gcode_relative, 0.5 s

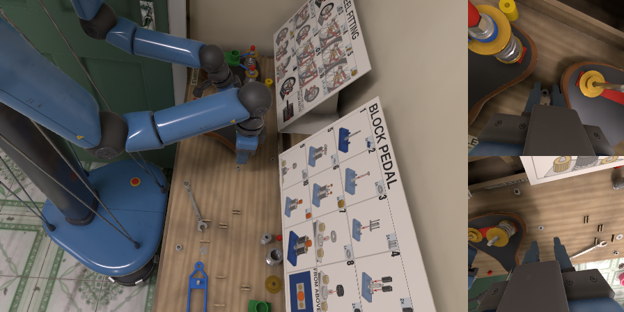R 517 -79 124, 0 0 -100, 0 -100 0, 32. L 503 178 31, 40 9 -91, 21 -98 0, 22. Base. Camera 432 -544 865, 7 52 -85, 99 3 11

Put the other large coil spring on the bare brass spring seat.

T1 G91 G1 X10.5 Y-51.6 Z-3.6 A5.4 B-1.1 C-20.2 S47.7
